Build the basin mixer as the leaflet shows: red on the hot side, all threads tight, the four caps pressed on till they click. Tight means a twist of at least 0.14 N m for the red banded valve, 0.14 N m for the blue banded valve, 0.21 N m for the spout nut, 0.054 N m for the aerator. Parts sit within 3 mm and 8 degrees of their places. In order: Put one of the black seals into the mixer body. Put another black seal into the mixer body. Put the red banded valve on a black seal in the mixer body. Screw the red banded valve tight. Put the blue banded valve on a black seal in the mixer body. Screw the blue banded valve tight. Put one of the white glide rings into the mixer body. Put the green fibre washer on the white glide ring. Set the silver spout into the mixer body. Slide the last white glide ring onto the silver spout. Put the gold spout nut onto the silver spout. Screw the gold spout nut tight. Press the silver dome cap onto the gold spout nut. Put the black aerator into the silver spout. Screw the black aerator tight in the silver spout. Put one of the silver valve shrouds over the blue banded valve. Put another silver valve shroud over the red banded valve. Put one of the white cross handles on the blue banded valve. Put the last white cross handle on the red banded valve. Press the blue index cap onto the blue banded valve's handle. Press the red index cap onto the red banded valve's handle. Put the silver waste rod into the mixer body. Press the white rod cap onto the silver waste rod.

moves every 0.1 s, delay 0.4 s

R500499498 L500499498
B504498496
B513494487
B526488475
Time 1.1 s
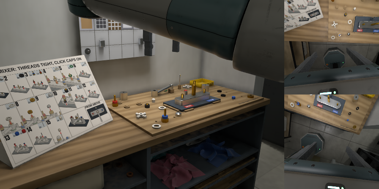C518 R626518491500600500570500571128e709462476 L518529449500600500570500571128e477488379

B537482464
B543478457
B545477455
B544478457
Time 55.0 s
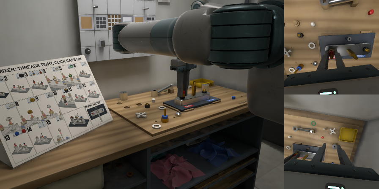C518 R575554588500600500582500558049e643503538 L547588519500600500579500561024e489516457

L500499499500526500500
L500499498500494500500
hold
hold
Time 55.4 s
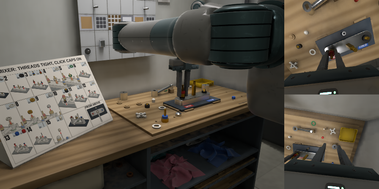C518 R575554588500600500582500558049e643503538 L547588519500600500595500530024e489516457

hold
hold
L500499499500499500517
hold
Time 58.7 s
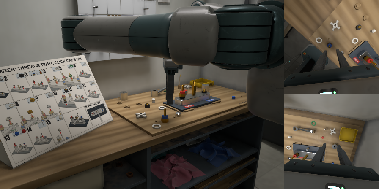C518 R575554588500600500582500558049e643503538 L526580475500600501498499600041e458512426

hold
hold
hold
hold
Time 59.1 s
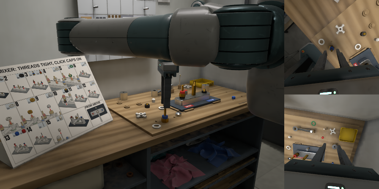C518 R575554588500600500582500558049e643503538 L523583473500600500490500599041e455513422

hold
hold
L501500499
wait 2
L501505500
L500512499
L500522499
L500530499
L500533499500501500500
L500532499
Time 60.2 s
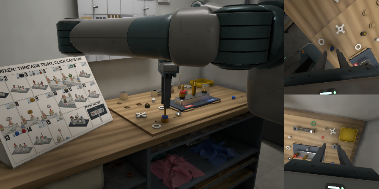C518 R575554588500600500582500558049e643503538 L524584473500600500490500599041e455515423

L500525500
L500519499
hold
L500505499
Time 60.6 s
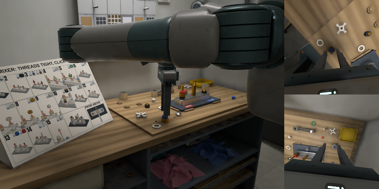C518 R575554588500600500582500558049e643503538 L524594473500600500490500600041e456521423

hold
hold
hold
L501499499501500500460
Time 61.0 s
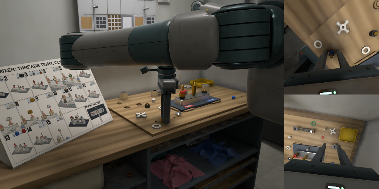C518 R575554588500600500582500558049e643503538 L524600473500600500491500600041e456524422

hold
hold
hold
hold
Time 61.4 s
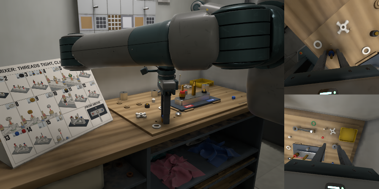C518 R575554588500600500582500558049e643503538 L523600473500600500491500600041e456524422

hold
L502492501
L506485503500497500500
L515481508500483500500
L524482513499467500500e516495525
L533485519499452500500e522496533
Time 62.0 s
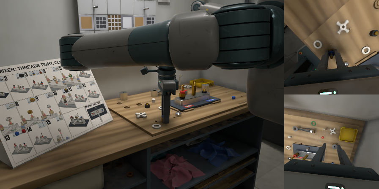C518 R575554588500600500582500558049e643503538 L524600473500600501491499600025e456524422

L540486523500443500500
L543487528500439500500
L544487530501437500500
L543488532501436500500
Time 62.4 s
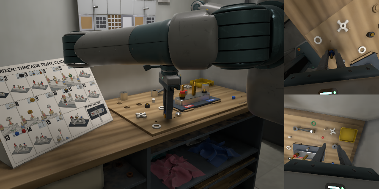C518 R575554588500600500582500558049e643503538 L527595476500600500476500597025e458523426

L541488534501436500500
L540489537501436500500
L538489539501436500500
L537489542501435500500
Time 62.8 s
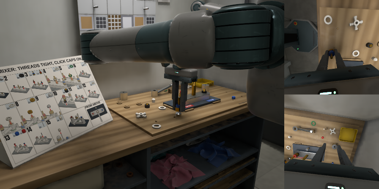C518 R575554588500600500582500558049e643503538 L542591486500600499417500556025e472522442

L536488544501435500500
L534488546501435500500
L532488548501436500500
L530488550501436500500
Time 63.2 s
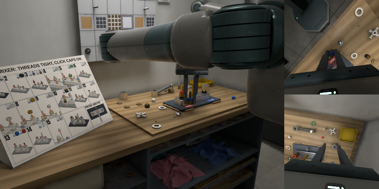C518 R575554588500600500582500558049e643503538 L553588496500600499400500497025e481523451

L529488553501436500500
L527488554501436500500
L524489554501437500500
L521492549501442500500
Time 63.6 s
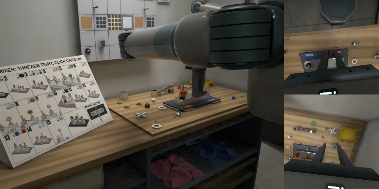C518 R576554588500600500582500558049e643503538 L565584513500600499433499426025e500522463

L517496541502450500500
L512503529502466501500
L506508518
L502508509501492500500
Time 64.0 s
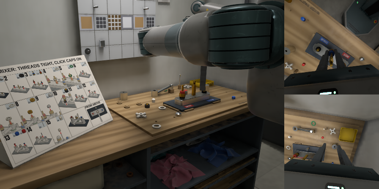C518 R576554588500600500582500558049e643503538 L573581529500600499488499401025e513520469

hold
hold
L500499499
hold
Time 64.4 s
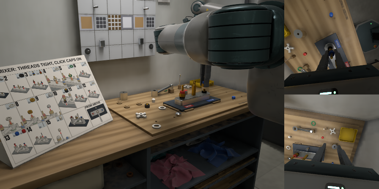C518 R576554588500600500582500558049e643503538 L578582540500600500533500406025e527519472

hold
hold
hold
hold
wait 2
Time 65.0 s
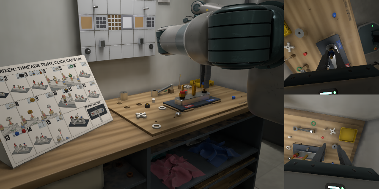C518 R575554588500600500582500558049e643503538 L578583541501600500534500406025e527520472

L499498498
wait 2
L500501498
L500503498
L501506498
L500507498
L500507498
L500506499
L500504499
hold
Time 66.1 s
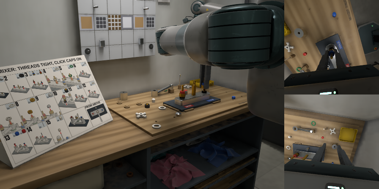C518 R575554588500600500582500558049e643503538 L578584541501600500534500406025e527520472

hold
L499500499500523500500
L499500499500547500500
L499500499500566500500
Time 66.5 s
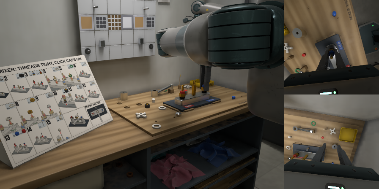C518 R575554588500600500582500558049e643503538 L578587541501600500534500406025e527521472

L500500499501573500500
L500500499501576500500
L500500499501577500500
L500500499501577500500
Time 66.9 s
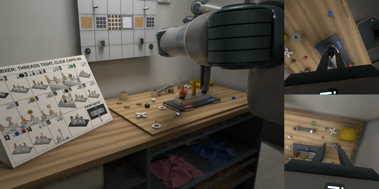C518 R576554588500600500582500558049e643503538 L578587541501600500506500400025e528521472

L500500499501576500500
L500500499501576500500
L500500498500577500500
L500500498500577500500
